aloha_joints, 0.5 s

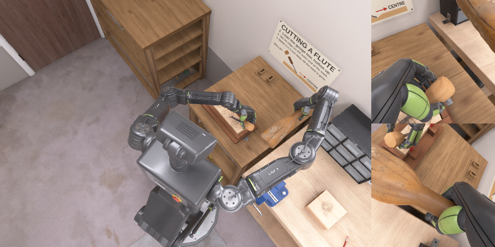R joints 102 29 -104 40 116 -88 -61, 602 -300 1087, -16 -36 -92, 28 88 -40, 0, tips 13 51 120, 21 44 122, 3 47 122, -13 47 122, -27 48 108. L joints 62 16 -67 93 58 -66 53, 475 -100 982, -29 -36 -89, -89 44 11, 32, tips 16 -21 124, 23 -69 126, 3 -67 125, -13 -64 121, -27 -65 109. Torso joints 479. Base. Camera -173 -203 2278, 33 26 -91, 59 -81 -2
[1.086, 0.281, -1.176, 1.629, 1.012, -1.143, 0.927, 0.33, 0.016, -0.021, 0.124, 0.023, -0.069, 0.126, 0.003, -0.067, 0.125, -0.013, -0.064, 0.121, -0.027, -0.065, 0.109, 1.778, 0.504, -1.813, 0.696, 2.020, -1.535, -1.066, 0.00, 0.013, 0.051, 0.120, 0.021, 0.044, 0.122, 0.003, 0.047, 0.122, -0.013, 0.047, 0.122, -0.027, 0.048, 0.108, 0.479, 0.000, 0.000, 0.000]

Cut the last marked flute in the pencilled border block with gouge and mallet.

[1.083, 0.275, -1.180, 1.631, 1.003, -1.143, 0.935, 0.18, 0.020, -0.060, 0.110, 0.021, -0.047, 0.119, 0.004, -0.056, 0.121, -0.012, -0.060, 0.120, -0.027, -0.065, 0.109, 1.773, 0.482, -1.818, 0.669, 2.025, -1.519, -1.050, 0.00, 0.023, 0.081, 0.101, 0.017, 0.017, 0.103, 0.006, 0.038, 0.117, -0.013, 0.047, 0.122, -0.026, 0.047, 0.108, 0.479, 0.000, 0.000, 0.001]
